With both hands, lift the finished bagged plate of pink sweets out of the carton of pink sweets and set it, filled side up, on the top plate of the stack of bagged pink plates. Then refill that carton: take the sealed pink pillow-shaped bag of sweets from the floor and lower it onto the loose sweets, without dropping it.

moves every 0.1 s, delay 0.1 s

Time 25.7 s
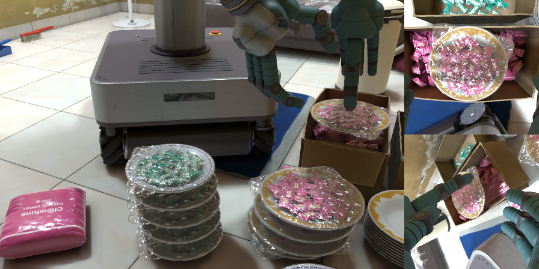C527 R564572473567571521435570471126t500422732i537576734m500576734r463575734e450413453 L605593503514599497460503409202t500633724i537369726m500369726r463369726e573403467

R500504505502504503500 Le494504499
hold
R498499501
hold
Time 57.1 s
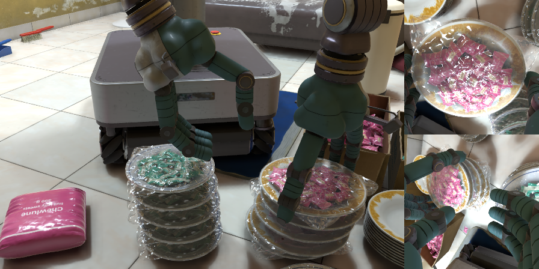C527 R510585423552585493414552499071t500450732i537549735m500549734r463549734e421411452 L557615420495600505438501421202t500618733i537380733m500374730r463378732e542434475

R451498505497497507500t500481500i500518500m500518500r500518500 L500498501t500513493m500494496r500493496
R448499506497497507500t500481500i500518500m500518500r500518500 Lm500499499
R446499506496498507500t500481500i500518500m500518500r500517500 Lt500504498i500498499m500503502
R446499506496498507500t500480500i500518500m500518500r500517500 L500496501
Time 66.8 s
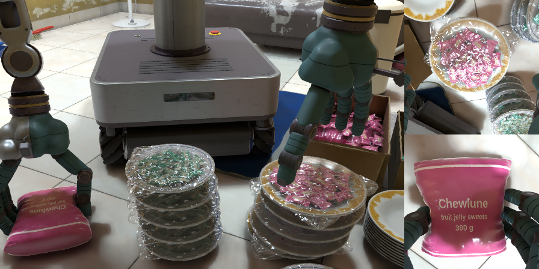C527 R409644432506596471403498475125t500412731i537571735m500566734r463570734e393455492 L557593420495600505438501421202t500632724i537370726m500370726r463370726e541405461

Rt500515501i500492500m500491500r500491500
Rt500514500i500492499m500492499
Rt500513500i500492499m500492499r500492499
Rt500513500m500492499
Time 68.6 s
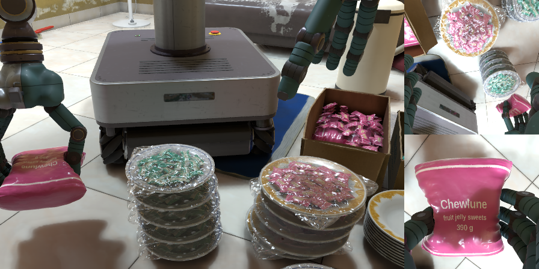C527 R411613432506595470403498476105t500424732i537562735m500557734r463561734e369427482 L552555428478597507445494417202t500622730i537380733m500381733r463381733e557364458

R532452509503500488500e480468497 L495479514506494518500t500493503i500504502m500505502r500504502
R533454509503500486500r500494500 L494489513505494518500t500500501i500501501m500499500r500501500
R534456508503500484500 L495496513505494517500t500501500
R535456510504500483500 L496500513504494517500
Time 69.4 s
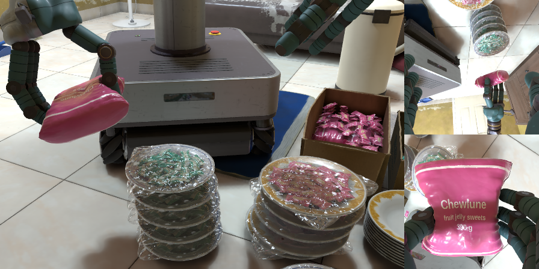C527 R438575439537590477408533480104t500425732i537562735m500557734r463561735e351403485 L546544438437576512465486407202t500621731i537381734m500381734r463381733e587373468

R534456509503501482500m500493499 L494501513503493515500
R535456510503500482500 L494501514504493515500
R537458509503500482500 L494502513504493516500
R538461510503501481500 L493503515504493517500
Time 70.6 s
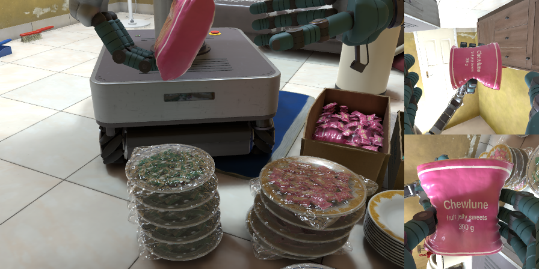C527 R489544452589542483457590493100t500428732i537561734m500556734r463560734e348422501 L535545455401515496503494400202t500621731i537381734m500381734r463381733e602427496

R540501511503502483500t500510500 L492501511503495512500
R534501510502502487500t500511500r500492499 L494500507501496507500
R522500507501502491500m500491499r500492499 L497499504500498504500
R512499504501502496500
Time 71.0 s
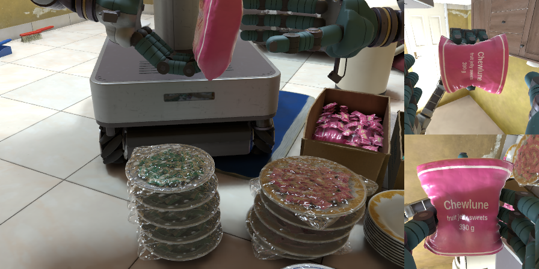C527 R505544456597519483481598498099t500428732i537560735m500555735r463560735e359442506 L532545459401499489511500401202t500621731i537381734m500381734r463381733e598442506

R504499501500501499500i500492499r500492499
hold
hold
hold
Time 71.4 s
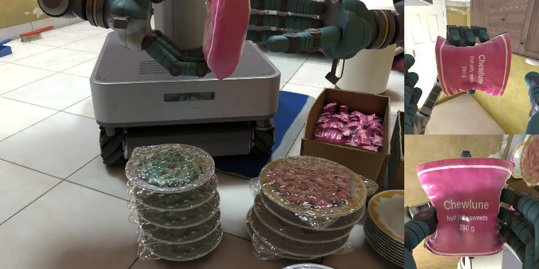C527 R509544457597515482485599498098t500429732i537560735m500555735r463559734e362446507 L532545459401497489511500401202t500621731i537381734m500381734r463381733e597444507

hold
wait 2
L499498500
hold
hold
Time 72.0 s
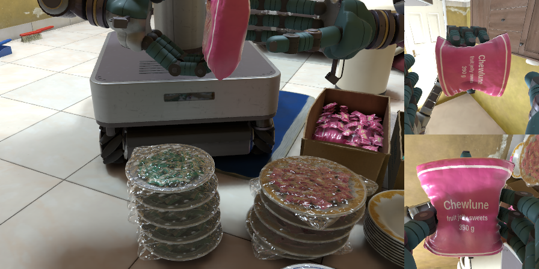C527 R508544457597515482484599498098t500429732i537560735m500555735r463559734e362446507 L532545459401497489511500401202t500621731i537381734m500381734r463381733e597444507

hold
L498498500
L495497498
L487495495
L480494493
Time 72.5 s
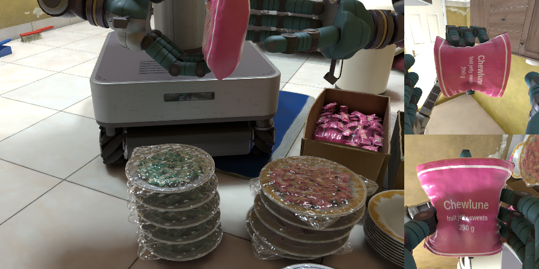C527 R508544457597515482484599498098t500429732i537560735m500555735r463559734e362445507 L531545458401497489511500401202t500621731i537381734m500381734r463381733e597444507

L471494493
L468495494
L468496496
L475497497t500496501i500504501m500503501r500503501
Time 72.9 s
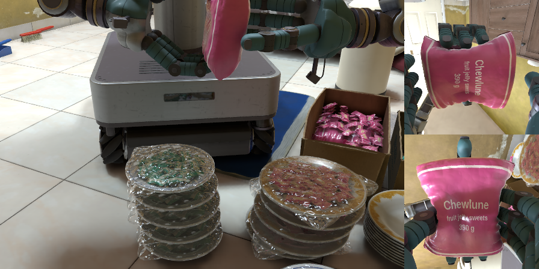C527 R508544457597515482484599498098t500429732i537560735m500555735r463559734e362446507 L518543455401497489511500401202t500621731i537381734m500381734r463381733e596440502

L484497499t500494501i500506501m500505501r500505501
L492498499
Li500505500m500506500r500505500
Lt500497500i500504500m500505500r500505500
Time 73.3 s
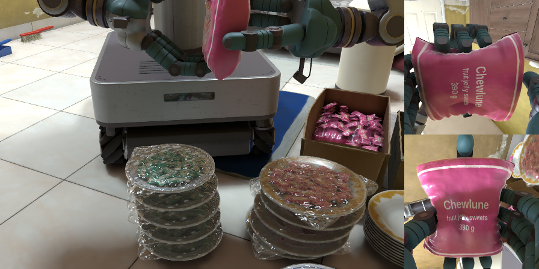C527 R508544457597515482484599498098t500429732i537560735m500555735r463559734e362446507 L512543455401497489511500401201t500616732i537387735m500386734r463386735e594439499

Lt500497500i500504500m500505500r500505500
Lt500496500i500504500m500506500r500505500
Lt500497500i500504500m500506500r500505500
Lt500497500i500505500m500506501r500505500
L500498500t500497500i500505500m500506501r500505500
Lt500497500i500505500m500506501r500505500
Lt500497499i500505500m500506500r500505500
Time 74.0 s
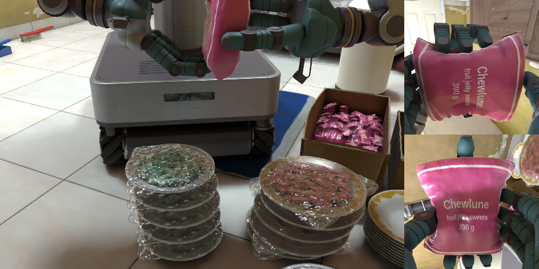C527 R508544457597515482484599498098t500429732i537560735m500555735r463559734e362446507 L512543455401497489511500401185t500609732i537396734m500396734r463397734e594439499

Lt500496499i500506500m500506500r500505500
Lt500496500i500506500m500506500r500506500
Lt500496500i500506500m500507500r500506500
Lt500495501i500507501m500507501r500506501
Li500507501m500507501r500507501
Lt500495501i500507501m500507501
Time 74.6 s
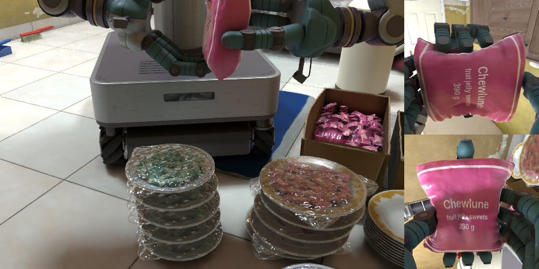C527 R509544457597515482484599498098t500429732i537560735m500555735r463559734e362446507 L512543455401497489511500401174t500604732i537402734m500402734r463403734e595439499

Lt500494500
Lt500499500i500506500m500507500r500506500
Li500506500m500502500
Li500502500r500506500
Li500501501m500501501r500506501
Lr500507501
Lt500494501i500504501m500504501r500502501
Lt500490502i500507501m500506501r500504501
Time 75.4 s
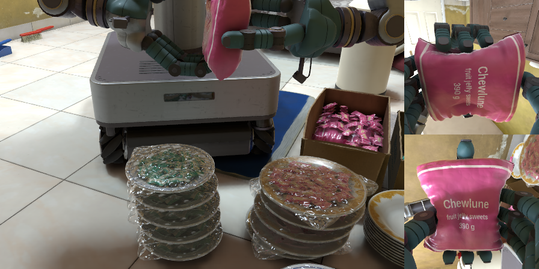C527 R509544456597515482484599499098t500429732i537560735m500555735r463559734e362446507 L512543455401497489511500401172t500604731i537403734m500404734r463409734e595439499

Lt500486502i500509501m500508501r500506501
Lt500486502i500509501m500509501r500508501
hold
Lt500490501i500508501m500507501r500507500
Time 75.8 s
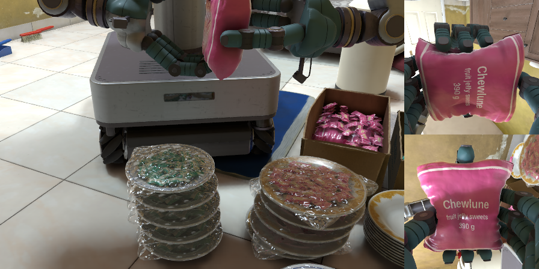C527 R509544457597515482484599498098t500429732i537560735m500555735r463559734e362446507 L512543455401497489511500401159t500595733i537407734m500408734r463410735e594439499

Lm500507501r500507501
Lt500492501i500508501m500507501r500507501
Lt500491501i500508501m500508501r500507501
Li500509501r500507501
R500498502t500508500i500497500m500497500r500497500 Lr500507500
Rt500499500i500507500m500510500r500507500 Lt500492500m500507500r500507500
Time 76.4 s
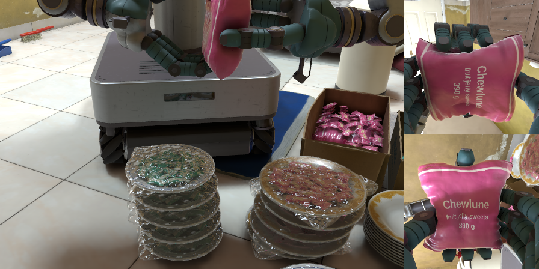C527 R508544457597515482484599498098t500429732i537560735m500555735r463559734e362446507 L512543455401497489511500401151t500591733i537410735m500411735r463414735e594439499

Rt500493500i500515500m500520500r500516500 Lt500492500i500508500m500507500r500507500
Rt500493500i500514499m500518499r500515500 Lt500492500i500509500m500507500r500507500
Rt500495500i500510499m500514499r500512500 Lt500492500m500507500r500507500
Rt500497500i500506499m500506499r500506500 Lt500491501i500508501m500507501r500508501
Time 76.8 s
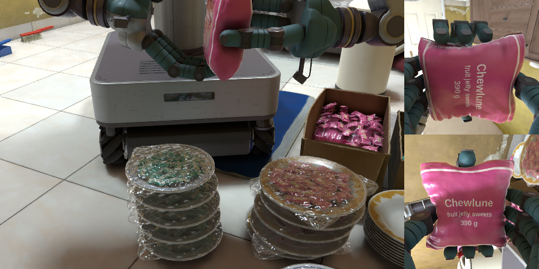C527 R509544457597515482485599499126t500421732i537576735m500575735r463575735e362445507 L512543455401497489511500401145t500588732i537414734m500415734r463417734e594439499

Rt500498500i500502500m500501500r500501500 Lt500491501i500508501m500507501r500508501
Ri500499500 Lt500490500i500508500m500507500r500508500
R498499501r500498500 L502498501i500508500m500506500r500507500
R497498501t500498500i500501500m500501500r500501500 L504498501t500490500m500506500r500507500
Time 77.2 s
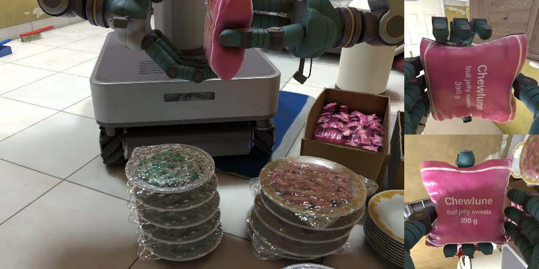C527 R509544457597515482485599499131t500419732i537579734m500578735r463578735e362445507 L512543455401497489511500401138t500585732i537418735m500419735r463421735e594439499

R491497502t500491500i500507500m500507500r500507500 L511498502t500490500i500508500m500506500r500508500
R486497503t500485499i500512500m500513500r500513500 L519498503m500507500
R479496504t500482499i500512500m500513500r500513500 L525498505500500499500t500490500i500509500m500507500r500508500
R476494505t500491500 L527498506500500498500t500489500i500509500m500507500r500508500
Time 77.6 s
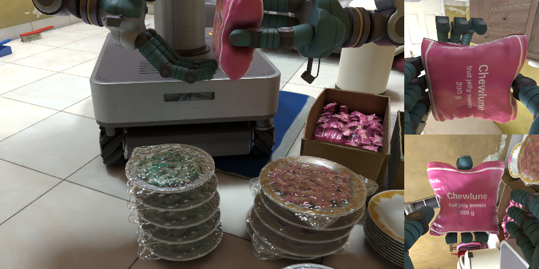C527 R504544458597515482484599499151t500408732i537587734m500587735r463587735e360444508 L518543455401498489511500401134t500583732i537420734m500422734r463423735e595439501

R476495504t500498500 L529497510499501495500t500489500m500507500r500508500
R480496504t500503500 L530497514499503491500t500489500i500508500r500508500
R486497503 L532495519498504487500t500488500i500508500m500507500r500508500
R493498502 L534494522498505484500i500509500r500508500
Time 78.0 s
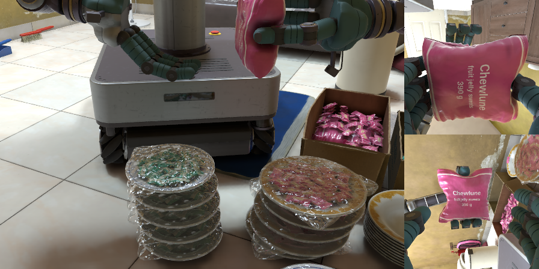C527 R495542459597515482484599499160t500404732i537592734m500592735r463593735e354440510 L530544460401507490510498400129t500582732i537422734m500425734r463426734e602433501

R498498501 L537494525497506482500t500488500m500507500r500508500
L538494525498507481500i500509500r500508500
R500498500 L538494526498508481500t500488500m500507500r500508500
L538494526498508481500t500488500i500509500r500508500
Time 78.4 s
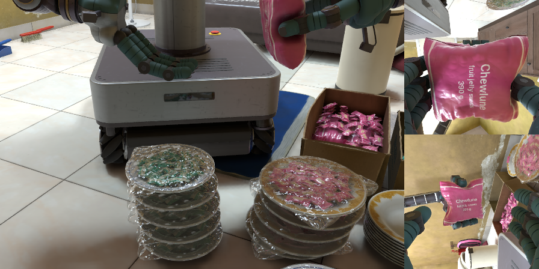C527 R494542460597515482485599498159t500405731i537592734m500592735r463593735e354439511 L546543470405531495502492400125t500580731i537425734m500427734r463428735e615410497

L537494525498507481500t500487501r500508500
L537494525498507481500m500506501
L537495526499507482500i500509500r500508500
L536495525499507482500m500506500
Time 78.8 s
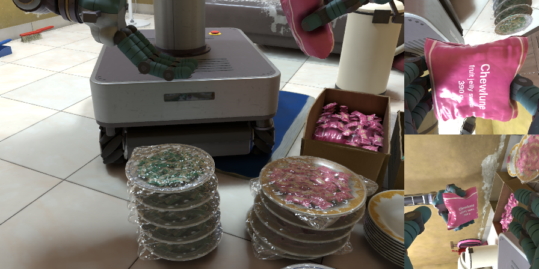C527 R494542460597515482485599498159t500405731i537592734m500592735r463593735e354439511 L562543481417555500492489401121t500578732i537426735m500428735r463429735e620386494

L536495526499507481500t500489500
L536495525498507481500m500506500
L536500526498507481500
L535508526499506482500
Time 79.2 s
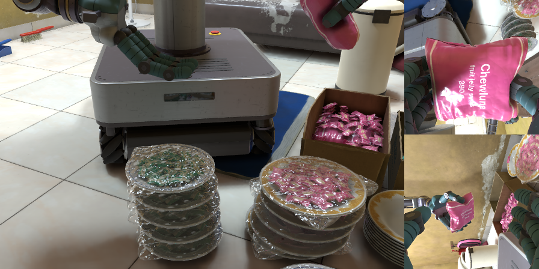C527 R494542460597515482485599498159t500405731i537592734m500592735r463593735e354439511 L578543491434575504481489402120t500578732i537427735m500429735r463430735e622368494

L534520525499505482500
L533530524499505483500
L531536522499505484500
L529539521499505484500
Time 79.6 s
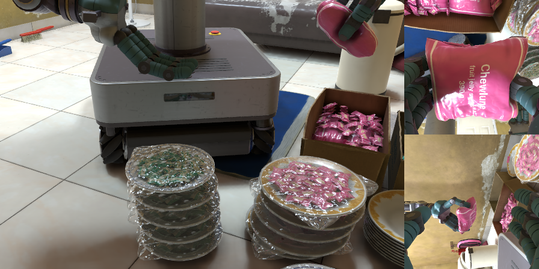C527 R494542460597515482484599498159t500405731i537592734m500592735r463593735e354439511 L592554501455589506472492405120t500578732i537427735m500429735r463430735e624363496

L527541521498504484500
L527541520498504484500
L525543519498504484500
L521544515498504484500t500489500
